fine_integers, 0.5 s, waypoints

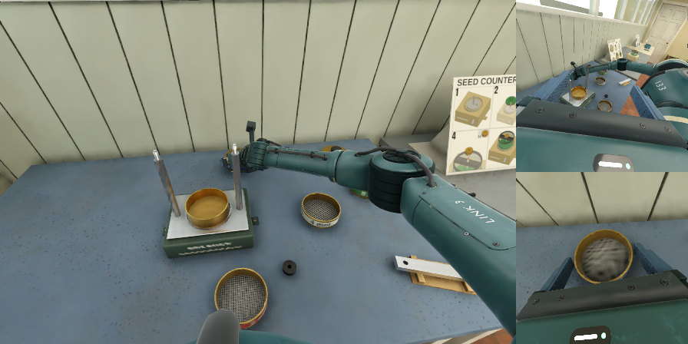R 725 -36 34, 78 21 -59, 25 -97 -1, 110. L 239 271 426, 50 -85 -16, -86 -50 -3, 110. Base. Head -8 40. Camera 114 -12 486, 76 -11 -64, -14 -99 0
72513,-3589,3434,-26760,-3394,-13599,10957,23905,27079,42643,17275,-10282,14984,11000,0,0,0,-1386,6995

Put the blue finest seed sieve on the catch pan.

73292,-3384,2641,-26757,-3395,-13622,11000,23897,27073,42646,17270,-10285,14984,11000,5,-13,2,-1383,6994
